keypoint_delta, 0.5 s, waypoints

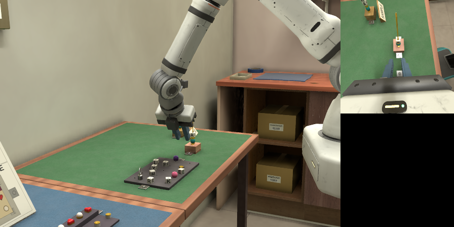R 33 357 1268, 22 82 53, 92 0 -39, 21. Base. Camera 430, 0 22 98, 100 2 0

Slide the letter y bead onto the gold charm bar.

R434517391483500499486500508 B500500500
